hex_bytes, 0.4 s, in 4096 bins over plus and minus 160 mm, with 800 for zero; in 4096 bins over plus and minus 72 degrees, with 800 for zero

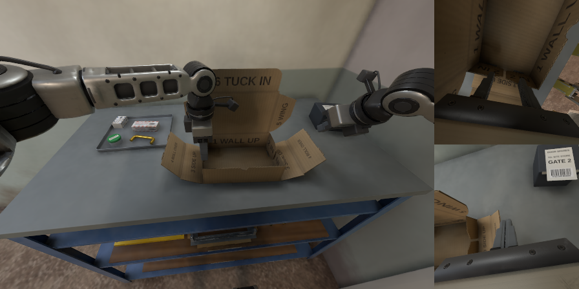R 317 280 382, -6 79 61, 100 0 10, 0. L -40 332 345, 0 100 0, 10 0 -100, 52. Base. Camera 408, 0 67 74, 100 0 0

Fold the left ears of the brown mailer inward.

6887E895F7D4802838F45800800800800800800872800800800
